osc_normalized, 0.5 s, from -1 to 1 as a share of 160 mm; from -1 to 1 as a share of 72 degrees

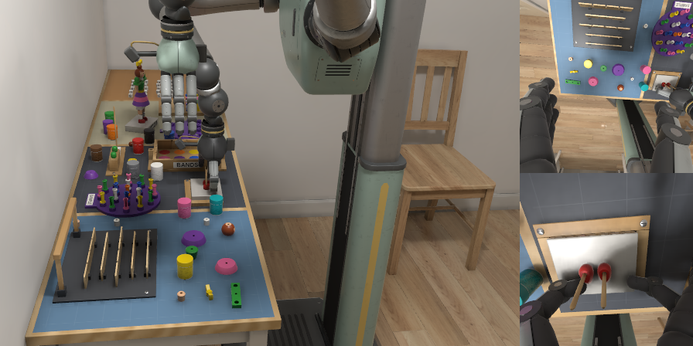R 313 -21 24, 0 0 -100, 0 -100 0, 48, tips 0 -33 129, 23 102 129, 0 32 131, -23 103 129. L 403 272 338, 0 0 -100, 0 -100 0, 126, tips 0 76 145, 23 -74 147, 0 -74 147, -23 -74 147. Base. Camera 421 1310 723, -16 -88 -44, -99 15 5

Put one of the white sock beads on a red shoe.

[0.044, 0.064, -0.001, 0.000, 0.000, 0.000, 0.25, 0.000, 0.000, 0.000, 0.000, 0.000, 0.000, 0.000, 0.000, 0.000, 0.000, 0.000, 0.000, 0.000, 0.000, 0.000, 0.000, 0.000, 0.000, -1.00, 0.000, 0.000, 0.000, 0.000, 0.000, 0.000, 0.000, 0.000, 0.000, 0.000, 0.000, 0.000, 0.000, 0.000, 0.000]
